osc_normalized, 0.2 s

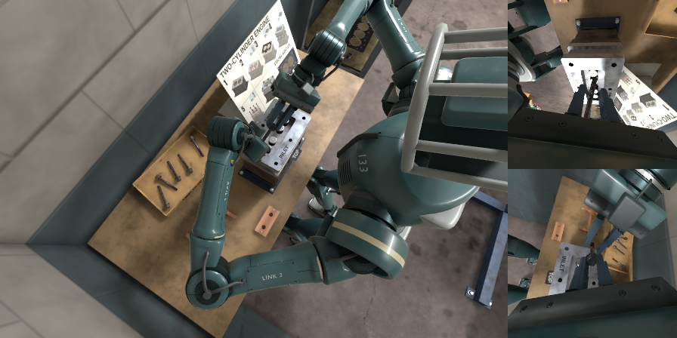R 351 42 329, 18 64 -75, 84 29 45, 16. L 365 94 285, -12 -43 -89, 96 -27 0, 25. Base. Camera 230 339 898, 17 -27 -95, -86 -52 -1

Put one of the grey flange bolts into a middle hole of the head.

[0.000, 0.000, 0.000, 0.000, 0.000, 0.000, 1.00, 0.003, 0.018, 0.045, 0.000, 0.000, 0.000, 0.54, 0.000, 0.000, 0.000]
